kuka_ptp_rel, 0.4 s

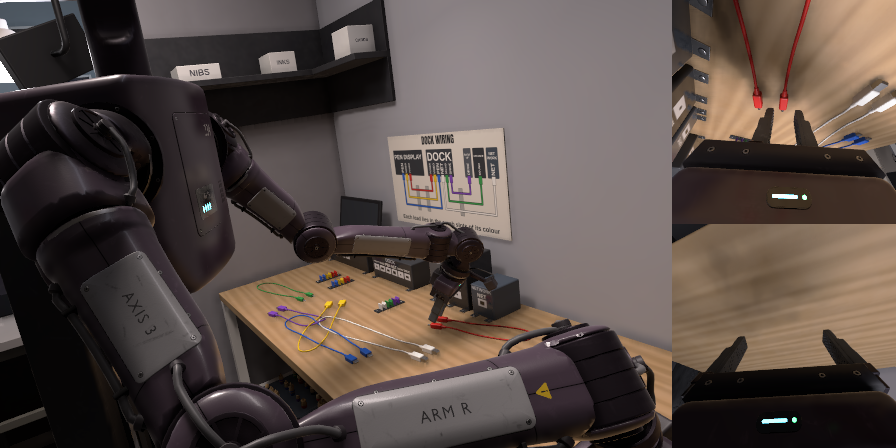R joints 32 30 -30 72 -53 -44 59, 628 -223 90, 42 13 -90, -30 95 -1, 110. L joints 32 19 -1 47 -9 -99 144, 504 438 42, -38 24 -89, -55 -84 1, 29. Torso joints 909. Base. Camera 339 -648 554, -5 97 -22, 99 1 -15

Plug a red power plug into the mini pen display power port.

L: PTP_REL {A1 2.78, A2 -0.31, A3 -2.13, A4 -7.58, A5 1.29, A6 5.00, A7 -0.31}
